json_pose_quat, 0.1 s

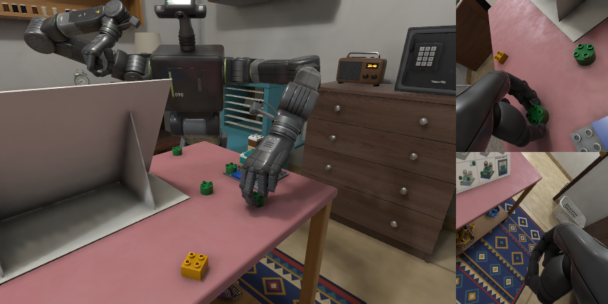R 357 -240 233, 0 0 -100, 87 -50 0, 0, tips 17 42 104, 19 52 106, 7 44 65, -10 42 58, -22 41 52. L 724 248 21, 0 0 -100, -73 68 0, 27, tips 15 -23 125, 24 -65 126, 6 -64 126, -10 -40 66, -21 -39 59. Base. Camera 1223 198 317, -93 -3 -36, -3 100 0
{"right": {"position": [0.357, -0.240, 0.233], "rotation": [0.002, -0.866, -0.500, 0.001], "gripper": 0.000, "thumb": [0.017, 0.042, 0.104], "index": [0.019, 0.052, 0.106], "middle": [0.007, 0.044, 0.065], "ring": [-0.010, 0.042, 0.058], "little": [-0.022, 0.041, 0.052]}, "left": {"position": [0.724, 0.248, 0.021], "rotation": [0.001, -0.399, 0.917, -0.001], "gripper": 0.027, "thumb": [0.015, -0.023, 0.125], "index": [0.024, -0.065, 0.126], "middle": [0.006, -0.064, 0.126], "ring": [-0.010, -0.040, 0.066], "little": [-0.021, -0.039, 0.059]}, "base": [0.000, 0.000, 0.000]}

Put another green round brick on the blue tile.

{"right": {"thumb": [0.018, 0.044, 0.103], "index": [0.020, 0.050, 0.105], "middle": [0.007, 0.044, 0.062], "ring": [-0.011, 0.043, 0.056], "little": [-0.022, 0.042, 0.050]}, "left": {"gripper": 0.010, "thumb": [0.017, -0.045, 0.119], "index": [0.022, -0.054, 0.123], "middle": [0.006, -0.056, 0.122], "ring": [-0.010, -0.040, 0.064], "little": [-0.021, -0.040, 0.057]}, "base": [0.000, 0.000, -0.001]}
